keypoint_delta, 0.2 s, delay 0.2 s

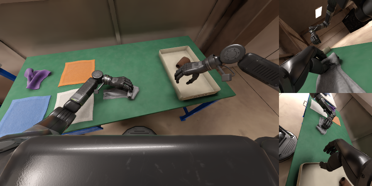R 248 435 312, -1 100 0, -97 -1 23, 40, tips 15 19 125, 21 74 126, 4 74 125, -12 75 121, -28 76 110. L -69 554 322, 67 72 -16, -70 69 16, 6, tips 15 -40 123, 21 -62 126, 3 -61 126, -13 -57 122, -27 -58 109. Base. Head 0 60. Camera 1407, 0 88 48, 100 0 0

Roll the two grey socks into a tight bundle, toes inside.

R500500500504500499496500501t500500500i500500500m500499500l500500500 L502498499488512504513488498t500514502i500497499m501496499r500492500l500491500 B500500500
